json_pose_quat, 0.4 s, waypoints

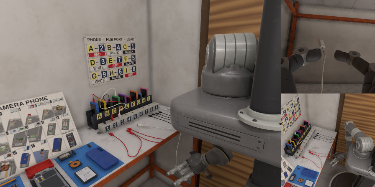R 346 -232 558, 76 4 -64, -5 100 1, 24, tips 0 -25 157, 30 121 160, 0 22 158, -30 122 159. Base. Camera -108 535 1267, 68 -68 -27, -72 -70 -4
{"arm": {"position": [0.346, -0.232, 0.558], "rotation": [0.422, -0.022, 0.906, 0.013], "gripper": 0.024, "thumb": [0.000, -0.025, 0.157], "index": [0.030, 0.121, 0.160], "middle": [0.000, 0.022, 0.158], "ring": [-0.030, 0.122, 0.159]}, "base": [0.000, 0.000, 0.000]}

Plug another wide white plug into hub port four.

{"arm": {"position": [0.342, -0.234, 0.565], "rotation": [0.354, -0.193, 0.912, 0.075], "gripper": 0.028, "thumb": [0.000, -0.027, 0.158], "index": [0.030, 0.124, 0.157], "middle": [0.000, 0.025, 0.160], "ring": [-0.030, 0.125, 0.156]}}
